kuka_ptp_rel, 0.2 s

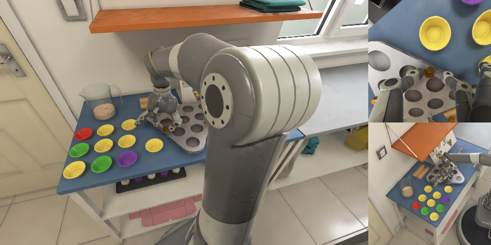R joints 68 5 60 109 -27 80 -68, 495 -83 808, 2 1 -100, 78 63 2, 22, tips 0 -25 175, 30 118 163, 0 20 177, -30 118 163. Torso joints 424. Base. Head -31 42. Camera 12 113 1300, 63 -38 -67, -52 -86 0

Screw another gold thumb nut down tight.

PTP_REL {A1 -2.62, A2 -0.14, A3 -2.69, A4 0.00, A5 0.05, A6 -0.12, A7 21.18}
GRIP(6.4)
SET_index({index_x 0.0, index_y -4.5, index_z 3.6})
SET_ring({ring_x 0.0, ring_y -4.2, ring_z 3.7})
